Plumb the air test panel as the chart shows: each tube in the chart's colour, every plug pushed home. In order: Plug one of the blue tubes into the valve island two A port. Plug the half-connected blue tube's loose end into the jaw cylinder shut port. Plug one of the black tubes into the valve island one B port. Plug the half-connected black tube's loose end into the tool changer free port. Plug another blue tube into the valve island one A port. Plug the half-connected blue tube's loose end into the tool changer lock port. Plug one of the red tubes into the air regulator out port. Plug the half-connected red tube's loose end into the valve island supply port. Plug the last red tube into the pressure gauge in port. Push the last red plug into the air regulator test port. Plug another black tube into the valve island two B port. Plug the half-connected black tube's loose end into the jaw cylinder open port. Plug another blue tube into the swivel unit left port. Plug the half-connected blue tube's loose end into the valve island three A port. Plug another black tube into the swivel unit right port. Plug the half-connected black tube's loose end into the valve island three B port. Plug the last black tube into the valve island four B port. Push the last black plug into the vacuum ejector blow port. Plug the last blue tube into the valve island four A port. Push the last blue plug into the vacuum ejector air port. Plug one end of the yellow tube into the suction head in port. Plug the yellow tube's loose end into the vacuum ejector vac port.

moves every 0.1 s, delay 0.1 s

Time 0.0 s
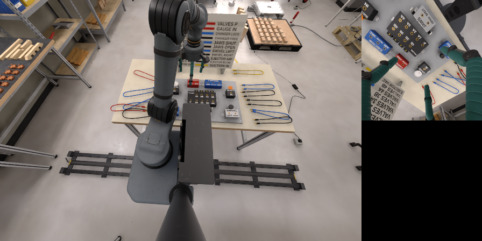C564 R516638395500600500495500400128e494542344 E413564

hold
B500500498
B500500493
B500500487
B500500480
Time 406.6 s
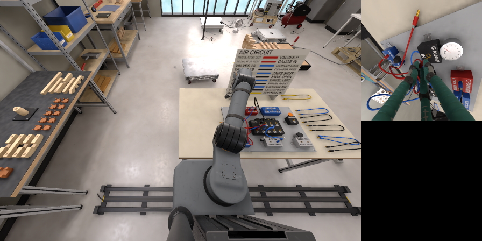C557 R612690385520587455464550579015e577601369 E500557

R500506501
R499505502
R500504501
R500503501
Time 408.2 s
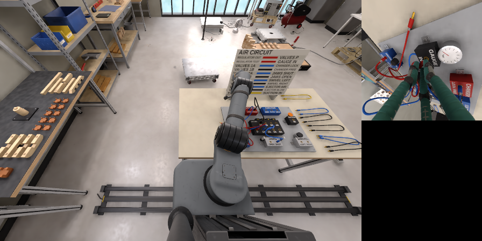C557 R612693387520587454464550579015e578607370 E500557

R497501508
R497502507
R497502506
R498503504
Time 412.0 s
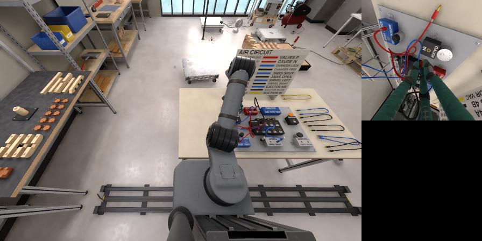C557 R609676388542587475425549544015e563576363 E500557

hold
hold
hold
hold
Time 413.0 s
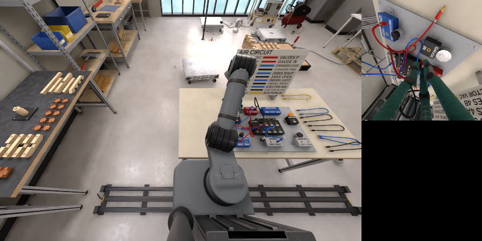C557 R609677388544587478422549538015e562574362 E500557

R505516498500499499500
R506517498
R505517497
R505517497
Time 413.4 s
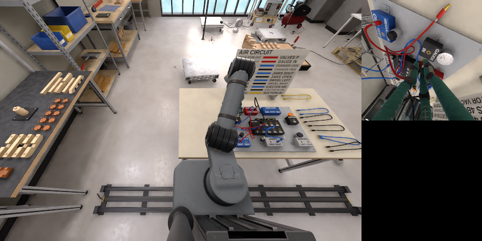C557 R611684387545587478422550538015e563577364 E500557

R505517498501499500500
R503514499
R501511499
R500508500
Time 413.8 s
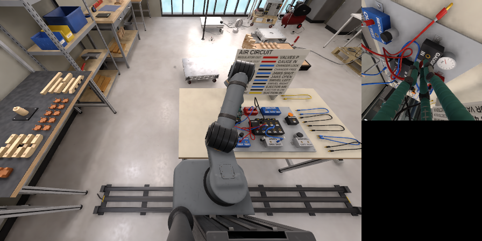C557 R612690386545587479422550538015e565582365 E500557

R499507500
R498507501
R498508501
hold
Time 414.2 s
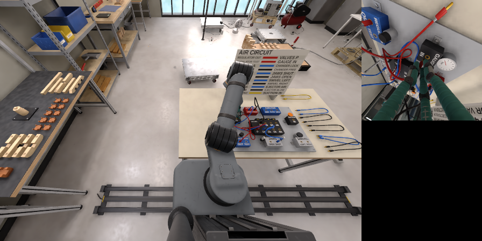C557 R613691387547586479423551538015e565584367 E500557

hold
hold
R499506500
R499504500
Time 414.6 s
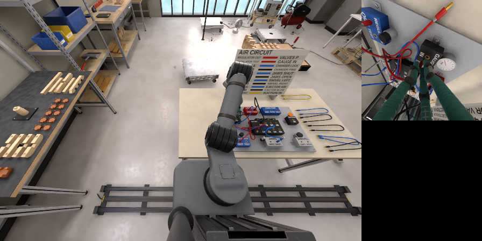C557 R613691387547586479423551538015e565583367 E500557

R499502500
R499499499
R498500499
R499502500
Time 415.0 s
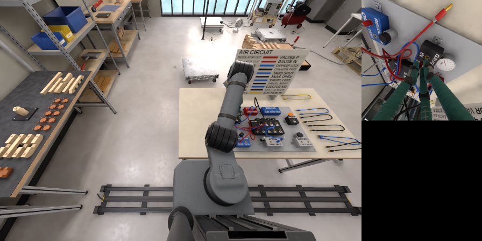C557 R612691386545587479422550538015e565582365 E500557

R499504500
R498506501
R498507501
R498508501
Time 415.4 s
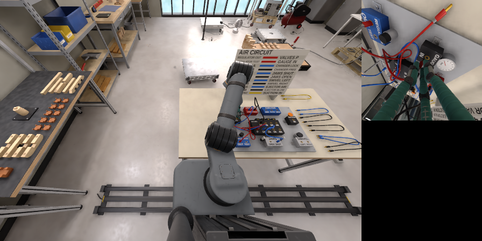C557 R612691387546586479423551538015e565583366 E500557

hold
hold
hold
R499506500
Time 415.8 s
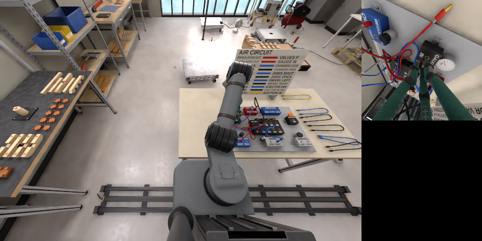C557 R612691387547586479423551538015e565584367 E500557

R499504500
R501501501
R502499501
R502500502
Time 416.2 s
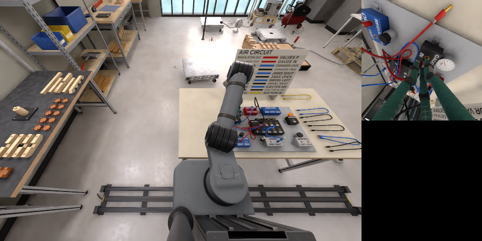C557 R612691386545587479422550538015e565583366 E500557

R501501501
R499504501
R499506501
R499507501
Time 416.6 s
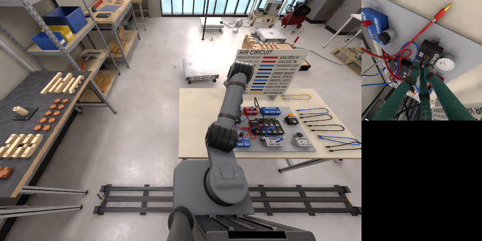C557 R612691387546586479422550538015e565583366 E500557

R499508502
hold
R499508501
hold
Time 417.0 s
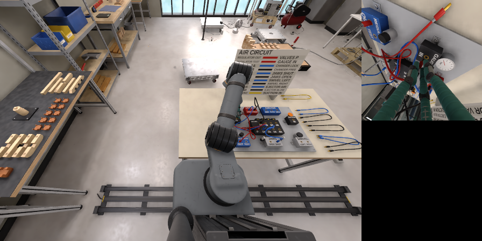C557 R612691388547586479423551538015e565584367 E500557

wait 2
R500506501
R500504500
R502501499
R503499498
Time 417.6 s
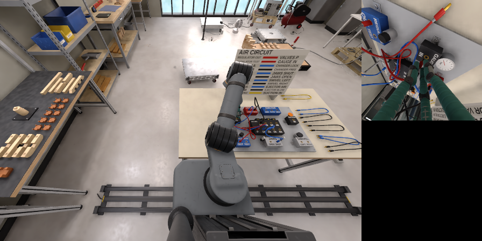C557 R612691387546586479422551537015e565584366 E500557

R504499497
R503501497
R501504499
R499505500
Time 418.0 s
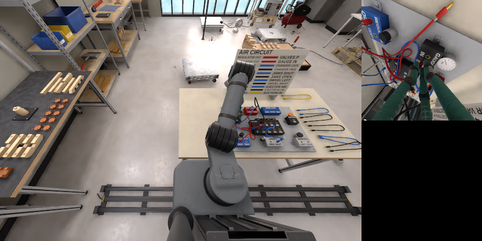C557 R613691386545587479422550538015e566583365 E500557

R498507500
R498508501
hold
hold
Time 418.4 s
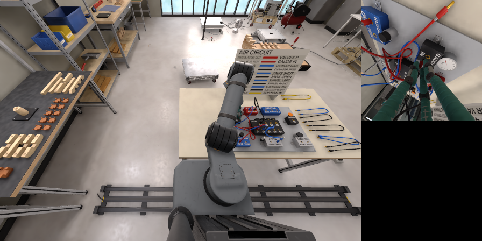C557 R613691387547586479423551538015e566584367 E500557

hold
hold
R499506500
R499505500
R499502500
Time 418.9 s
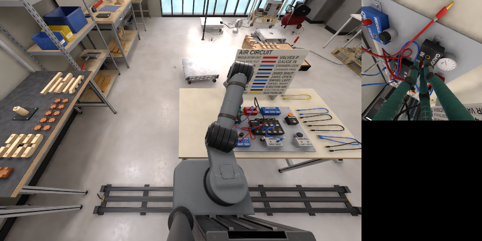C557 R613691386546586479423551538015e565583366 E500557

R499498501
R498495501
R499492500
R499493500
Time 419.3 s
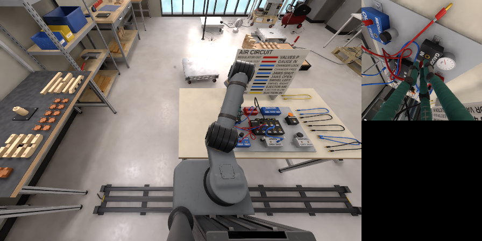C557 R612690386545587479422550538015e565582365 E500557

R500496500
hold
R500500500
hold
hold
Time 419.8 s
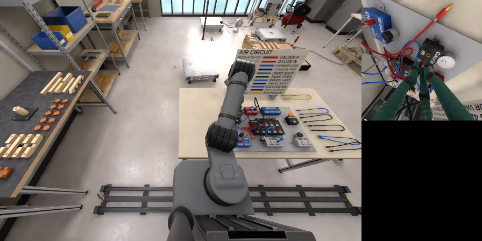C557 R612688386545587479422550538015e565581365 E500557

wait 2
R500500500
R499500501
R496501502
R492502503
R490503504
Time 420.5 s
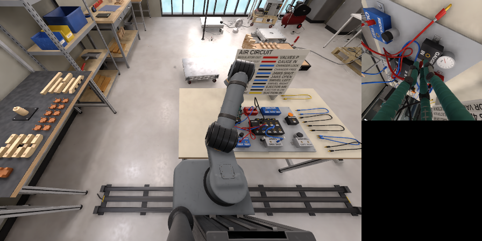C557 R612689387545587479422550538015e565581365 E500557

R491504504
R495505503
R499506501501499500500
R501506500
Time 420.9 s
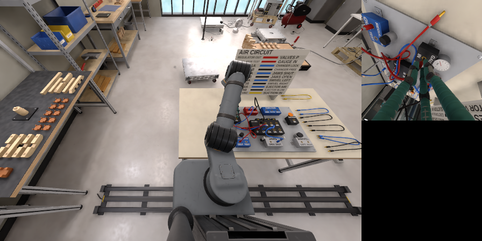C557 R608690388545587479422550537015e563582366 E500557

R501505500500500500500
R500504500
R500503500
hold
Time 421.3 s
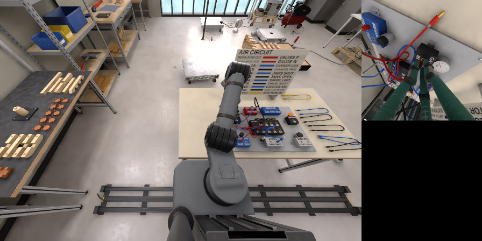C557 R608692388545587479422550538015e563584367 E500557

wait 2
R500502500
R500503500500500501500
R500503500501500503500
R500504500503500506500
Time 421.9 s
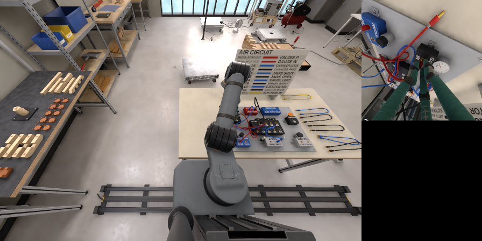C557 R609693388545587480422550538015e563584367 E500557

R500503500504499509500
R499502500504499510500
R499501500503500506500
R499503500
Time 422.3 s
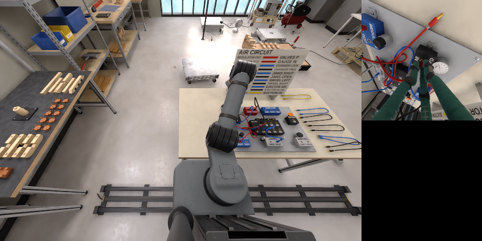C557 R609693388536592484417539539015e568581364 E500557

R498505500499500499500
R498508500498500498500
R499509499
R499511498
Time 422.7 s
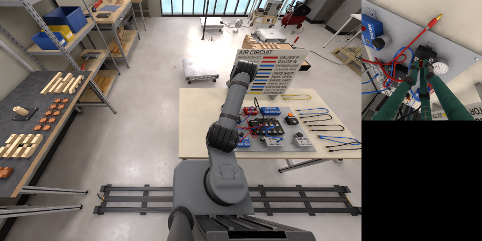C557 R609694388537591484417540539015e567581365 E500557

R499511497
R499509497
hold
hold
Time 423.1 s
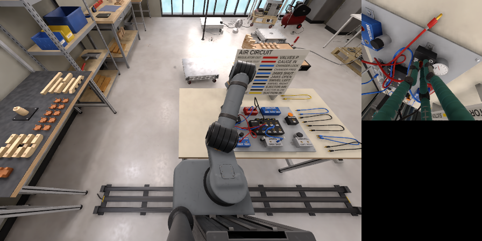C557 R609695389538591484418541539015e567582365 E500557

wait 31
R499508498
R499504499
R500501500499501501510
R500500500500501501509
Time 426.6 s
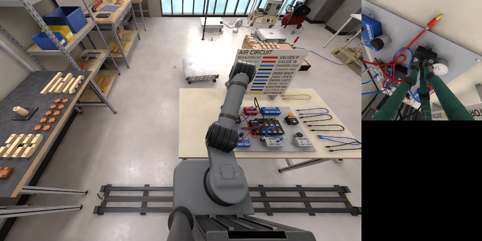C557 R609695388538591484417541539015e567582365 E500557

R500500500500500501500
hold
R500500500
R499499501
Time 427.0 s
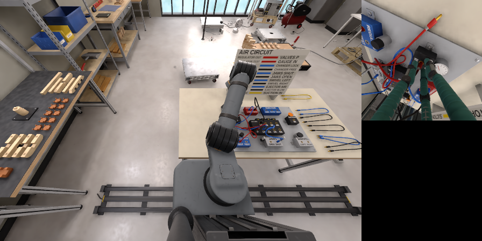C557 R608695388537592484417540539024e567582365 E500557

R498496501
R495491502
R493485503
R492478505
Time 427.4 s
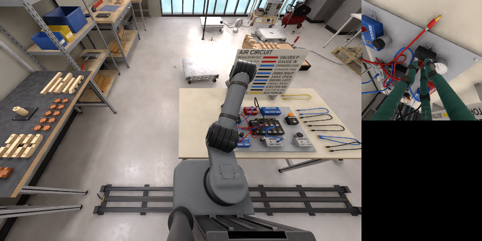C557 R607693388537592484417540539024e566581364 E500557

R492472505
R493465503
R495461502
R498459501
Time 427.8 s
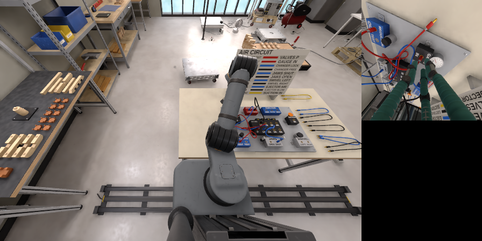C557 R604678390537592484417540539024e562570360 E500557

R500459500
R501464497501501503500
R502472495502501506500
R503484491503501509500
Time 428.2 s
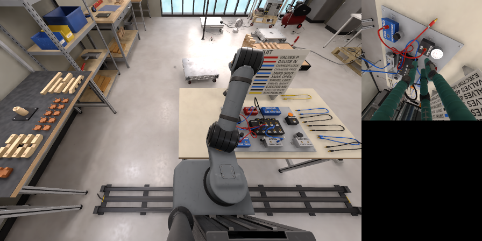C557 R603663390535592485417538540024e561563354 E500557

R503494490505501512500
R504502488507501515500
R504506486507501517500
R504509485507501517500
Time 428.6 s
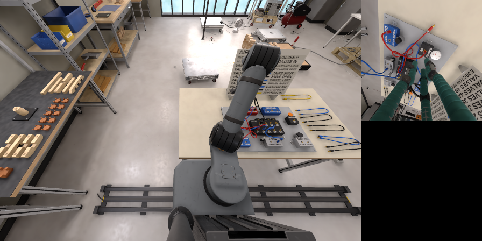C557 R604659386519598492412521543024e568557347 E500557

R504512487507501516500
R504518490507501513500
R503526492505501510500
R501535494503501506500
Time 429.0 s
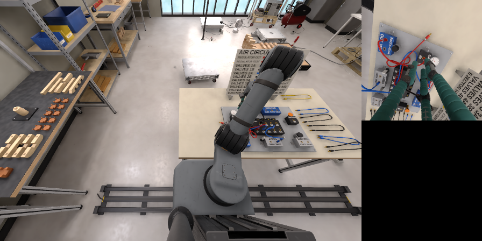C557 R606665381497600502410496544024e580556341 E500557

R501541497502501503500
R500542499
R500539500500500500500
R500533500
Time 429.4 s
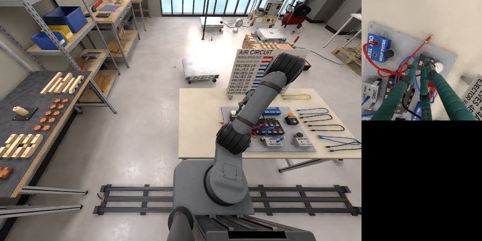C557 R606681379490599505411489545024e589564345 E500557

R500526500
R500517500
R500510500
hold
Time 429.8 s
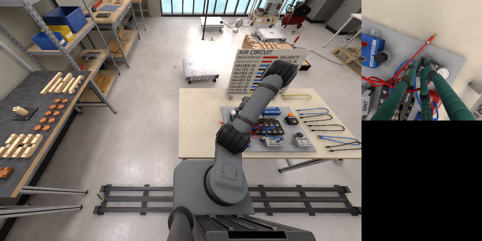C557 R606693379490599504411489545024e592572349 E500557

hold
R500500500
hold
hold
R497500500502499501500
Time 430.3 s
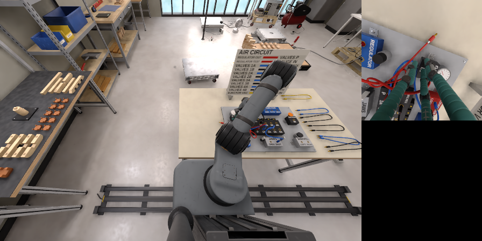C557 R606694379491599504411490545024e592573349 E500557

R494501500505498503500
R490502499508497505500
R487502498511497506500
R484502498513496507500
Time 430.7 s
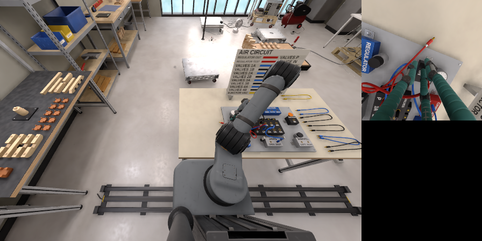C557 R603695379485598513411481541024e593572347 E500557

R482502499514495508500
R481503499515495509500
R482503499515495508500
R483503500515495508500
